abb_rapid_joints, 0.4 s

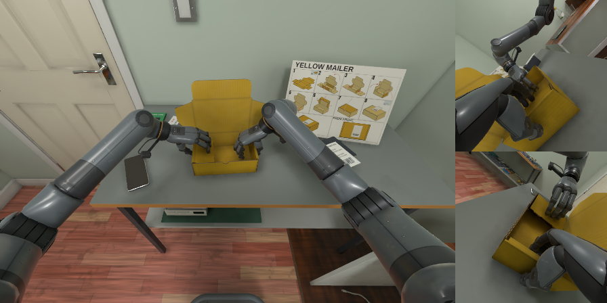R joints 43 27 -30 81 72 -83 -52, 611 -82 20, 2 -5 -100, 2 100 -4, 36, tips 16 18 124, 26 71 124, 6 72 124, -14 67 121. L joints 32 45 -26 98 95 -62 -63, 594 108 62, 23 -31 -92, -1 95 -32, 49, tips 16 -14 124, 27 -82 125, 6 -79 124, -15 -79 121. Torso joints 620. Base. Head 0 47. Camera 127 1 555, 68 0 -73, 0 -100 0
T_ROB_R: MoveAbsJ [43.3,27.3,-29.7,80.7,71.8,-83.0,-52.5], vmax, fine, tool0;
T_ROB_R: g_MoveTo 36.5;
T_ROB_R: Set_thumb [16.3,18.3,124.1];
T_ROB_R: Set_index [25.7,70.5,123.9];
T_ROB_R: Set_middle [5.6,72.1,124.2];
T_ROB_R: Set_ring [-14.4,67.1,120.8];
T_ROB_L: MoveAbsJ [31.6,45.1,-26.3,97.8,94.9,-62.0,-62.6], vmax, fine, tool0;
T_ROB_L: g_MoveTo 49.4;
T_ROB_L: Set_thumb [16.5,-14.4,123.9];
T_ROB_L: Set_index [26.7,-81.6,124.9];
T_ROB_L: Set_middle [5.6,-79.0,124.4];
T_ROB_L: Set_ring [-15.4,-78.7,121.2];
Set_torso [620.0];
Set_base [0.0,0.0,0.0];
Set_head [0.0,47.0];

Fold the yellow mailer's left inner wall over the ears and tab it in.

T_ROB_R: MoveAbsJ [43.1,27.1,-30.5,79.7,71.0,-82.4,-53.2], vmax, fine, tool0;
T_ROB_R: g_MoveTo 35.0;
T_ROB_R: Set_thumb [16.4,21.1,123.8];
T_ROB_R: Set_index [25.7,72.0,124.7];
T_ROB_R: Set_middle [5.6,72.1,124.5];
T_ROB_R: Set_ring [-14.5,67.0,120.9];
T_ROB_L: MoveAbsJ [31.6,44.9,-26.9,97.7,93.6,-61.2,-63.4], vmax, fine, tool0;
T_ROB_L: g_MoveTo 33.5;
T_ROB_L: Set_thumb [17.5,-21.2,122.9];
T_ROB_L: Set_index [26.7,-78.4,124.8];
T_ROB_L: Set_middle [5.6,-77.5,124.4];
T_ROB_L: Set_ring [-15.4,-74.7,121.2];
